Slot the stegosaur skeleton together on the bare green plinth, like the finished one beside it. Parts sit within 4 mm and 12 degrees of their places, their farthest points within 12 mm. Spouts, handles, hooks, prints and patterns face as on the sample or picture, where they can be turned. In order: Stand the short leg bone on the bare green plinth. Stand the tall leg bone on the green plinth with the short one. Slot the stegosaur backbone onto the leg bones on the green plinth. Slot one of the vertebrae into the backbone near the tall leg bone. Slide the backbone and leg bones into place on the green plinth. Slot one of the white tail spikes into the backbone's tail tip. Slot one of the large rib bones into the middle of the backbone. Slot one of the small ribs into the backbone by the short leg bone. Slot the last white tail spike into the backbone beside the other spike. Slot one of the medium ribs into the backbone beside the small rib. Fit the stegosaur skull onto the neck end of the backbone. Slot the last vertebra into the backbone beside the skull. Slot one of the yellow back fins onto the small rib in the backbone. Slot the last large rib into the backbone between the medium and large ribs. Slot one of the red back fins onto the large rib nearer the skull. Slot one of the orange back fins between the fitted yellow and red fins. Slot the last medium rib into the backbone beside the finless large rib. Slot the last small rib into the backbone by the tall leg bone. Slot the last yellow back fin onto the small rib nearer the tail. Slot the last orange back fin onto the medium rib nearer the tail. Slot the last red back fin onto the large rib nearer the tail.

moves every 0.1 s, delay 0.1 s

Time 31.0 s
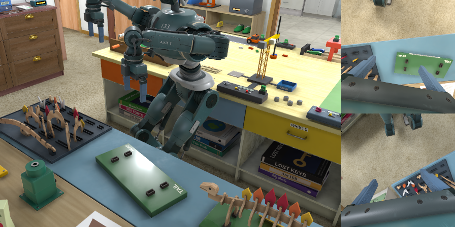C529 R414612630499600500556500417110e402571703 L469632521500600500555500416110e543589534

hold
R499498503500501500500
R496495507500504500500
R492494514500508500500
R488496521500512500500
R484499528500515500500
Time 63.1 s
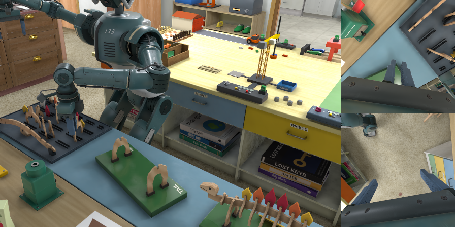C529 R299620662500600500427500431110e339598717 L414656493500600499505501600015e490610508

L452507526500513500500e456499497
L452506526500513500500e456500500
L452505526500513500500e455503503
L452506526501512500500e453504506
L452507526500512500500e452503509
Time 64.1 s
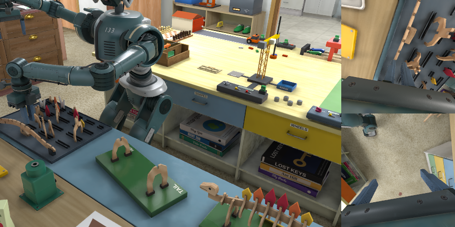C529 R299620662500600500427500431110e339597717 L367662520500600500547500588015e442612515

L469505517499508500500
L477503512499506500500
L485502508500504501500
L492502504500502501500
hold
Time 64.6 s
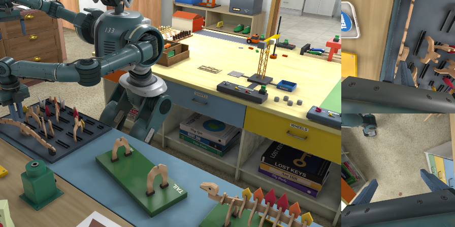C529 R299621662500600500427500431110e339597717 L352665529500600500559500581015e427613524

hold
hold
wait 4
L500503501501500500500
L500506501
L500510501
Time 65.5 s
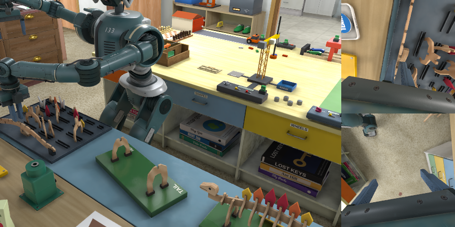C529 R299620662500600500427500431110e339597717 L351666529500600500559500581015e427613525

L500512501
L499513500
L499512500
L500509500
L500505500
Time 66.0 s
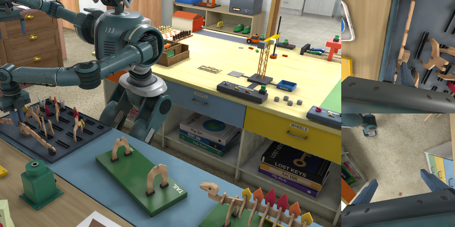C529 R299620662500600500427500431110e339597717 L351672530500600500559500581015e427616525

L500502500
hold
L500500500500500500485
hold
L500500500
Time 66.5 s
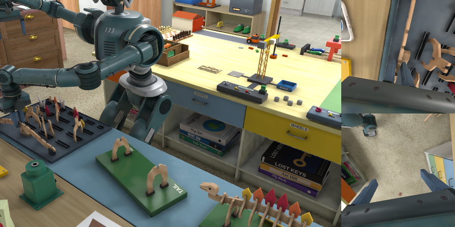C529 R299621662500600500427500431110e339597717 L351673530500600500559500581010e427617525

hold
hold
hold
L501493500
L503484499501501500500
L510474495
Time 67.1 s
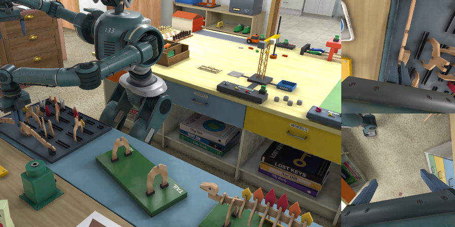C529 R299621662500600500427500431110e339597717 L351671530500600500559500581005e427616525

L520470491500501500500
L533472485500502500500
L543478480501503500500
L549484477501503500500
L550487477501503500500
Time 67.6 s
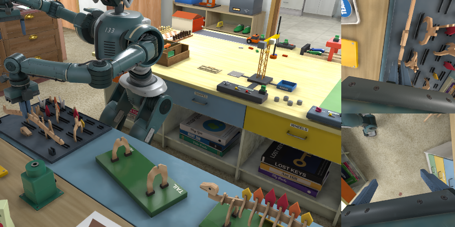C529 R299621662500600500427500431110e339597717 L367658522499600501562500578005e440611516

L550488477500503500500
L550489477500503500500
L551489477501503500500
L551489477501503500500
L550489477
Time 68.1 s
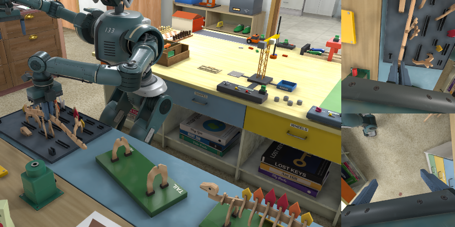C529 R299621662500600500427500431110e339597717 L390653511498600501566500575005e466609507

L550489477500503500500
L550489477500503500500
L550489477500503499500
L550489477501503500500
L550489477501503500500
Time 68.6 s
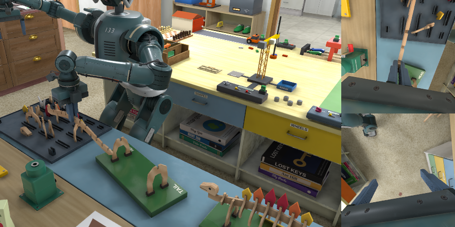C529 R299620662500600500427500431110e339597717 L416647498497600502570500572005e491607508

L550489477500503500500
L550489477500503500500
L550490477500503500500
L550491477500503500500
L550493477500502500500
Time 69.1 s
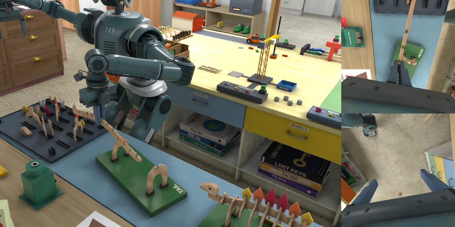C529 R299620662500600500427500431110e339597717 L445641484496600503574501567005e511606514

L551497477500503500500
L549503478500503500500
L545509479500503500500
L535517483
L525522489500501499500
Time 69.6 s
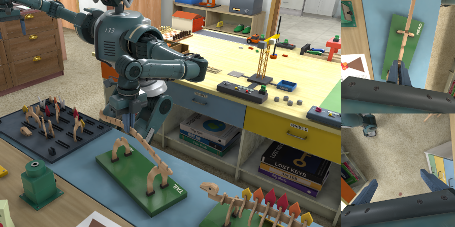C529 R299620662500600500427500431110e339597717 L470642472496600504578501563005e523605522

L513521494
L505517498
L501509499
L500503500
hold
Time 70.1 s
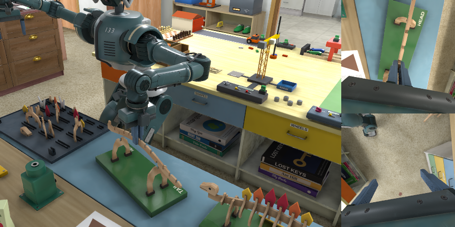C529 R299620662500600500427500431110e339597717 L475650470497600504578500563005e526606524

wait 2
L500500500
L500502501501500501500
L500504501
L501505500
L500506500
L500508500
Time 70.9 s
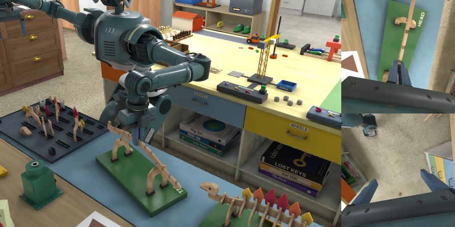C529 R299620662500600500427500431110e339597717 L475652470496600505578501563005e526606524

L500510500
L500512500
L500514501502501500500
L500512501501500500500
L500513500500500499500
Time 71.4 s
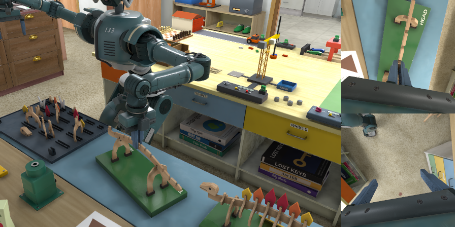C529 R299621662500600500427500431110e339597717 L475655470497600502578501563005e527606525

L501513500
L501513499500500500500
L502514499
L502514499501500499500
L502514498
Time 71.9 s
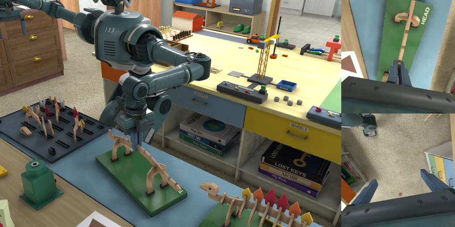C529 R299621662500600500427500431110e339597717 L474657471499600500578501563005e527606525

L503514497
hold
L504513496502500501500
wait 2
L502507499501500500500
L500502500
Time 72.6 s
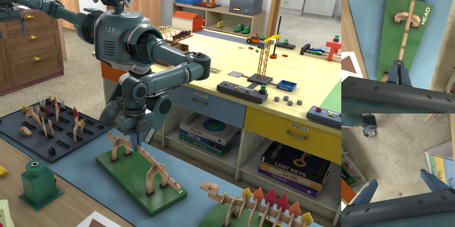C529 R299621663500600500427500431110e339597717 L474658471500600499578501563005e527606525

L499498501
L498494502
L499495501
L500498500501500501500
L500501500502500502500
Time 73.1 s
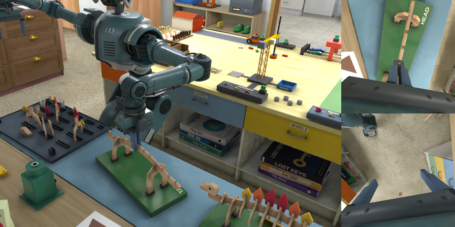C529 R299620662500600500427500431110e339597717 L474658471501600499578500563005e527606525

L500502500503500502500
L499504500503500502500
L499505501503500502500
L499508501
L498510502
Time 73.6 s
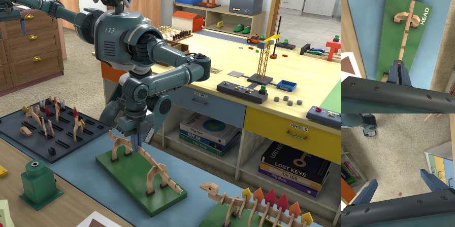C529 R299620662500600500427500431110e339597717 L474659471499600502578500563005e527606525

L498509502
hold
hold
L498505503
L498502503500500500510
hold
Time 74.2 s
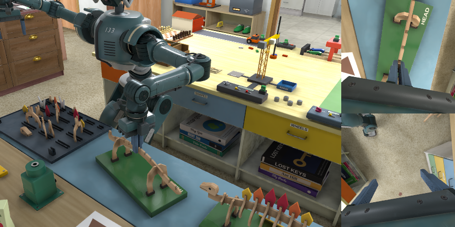C529 R299621662500600500427500431110e339597717 L474659470497600502578500563005e527606525

L498501502
hold
hold
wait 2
L500499500
L500497500
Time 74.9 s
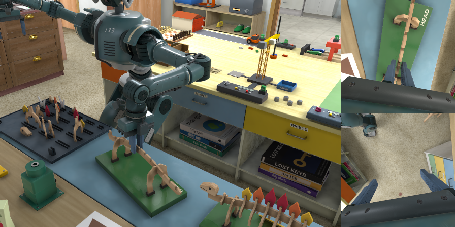C529 R299620662500600500427500431110e339597717 L474660471498600502578500563015e527606525

L500491500
L499485501
L494477507
L487473515500499500500
L478480527500497500500
